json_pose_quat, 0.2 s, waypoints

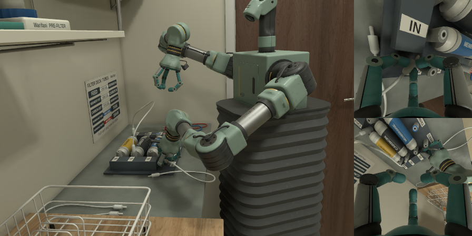R 405 -169 333, 32 0 -95, 3 100 1, 33, tips 0 -24 133, 21 12 133, -21 12 132. L 441 -105 40, 18 -48 -86, 34 -79 52, 13, tips 0 14 131, 14 -7 131, -12 -6 130. Base. Camera 659 1049 552, -23 -93 -27, -96 26 -6
{"right": {"position": [0.405, -0.169, 0.333], "rotation": [0.165, 0.017, 0.986, 0.004], "gripper": 0.033, "thumb": [0.000, -0.024, 0.133], "index": [0.021, 0.012, 0.133], "middle": [-0.021, 0.012, 0.132]}, "left": {"position": [0.441, -0.105, 0.040], "rotation": [0.265, 0.944, 0.193, 0.040], "gripper": 0.013, "thumb": [0.000, 0.014, 0.131], "index": [0.014, -0.007, 0.131], "middle": [-0.012, -0.006, 0.130]}, "base": [0.000, 0.000, 0.000]}

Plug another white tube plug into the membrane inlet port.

{"right": {"thumb": [0.000, -0.025, 0.133], "index": [0.022, 0.013, 0.133]}, "left": {"position": [0.436, -0.104, 0.043], "gripper": 0.000, "thumb": [0.000, 0.007, 0.126], "index": [0.001, 0.000, 0.121], "middle": [-0.001, -0.004, 0.123]}}
